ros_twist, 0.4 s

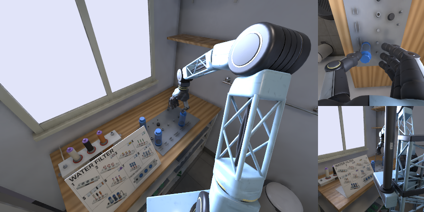R 707 -30 1030, 4 3 -100, 83 56 5, 52, tips 0 -39 176, 30 36 178, 0 37 178, -30 37 178. Base. Camera 25 194 1637, 76 -8 -64, -10 -99 0

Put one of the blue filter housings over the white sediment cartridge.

twist: {linear: {x: 0.019, y: -0.090, z: -0.018}, angular: {x: 0.01, y: 0.01, z: 0.15}}
gripper: {position: 0.052}
thumb: {thumb_x: 0.000, thumb_y: 0.000, thumb_z: 0.000}
index: {index_x: 0.000, index_y: 0.000, index_z: 0.000}
middle: {middle_x: 0.000, middle_y: 0.000, middle_z: 0.000}
ring: {ring_x: 0.000, ring_y: 0.000, ring_z: 0.000}
cmd_vel: {linear: {x: 0.000, y: 0.000}, angular: {z: 0.000}}
